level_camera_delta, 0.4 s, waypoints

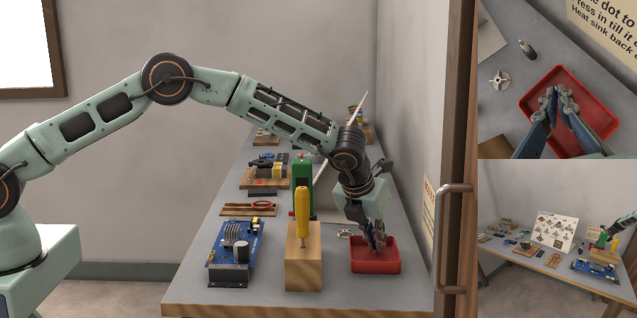R 272 525 1120, 30 87 39, 79 0 -62, 4. Base. Camera 556, -1 28 96, 100 5 0

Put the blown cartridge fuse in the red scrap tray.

R500500500500500500518 B500500500
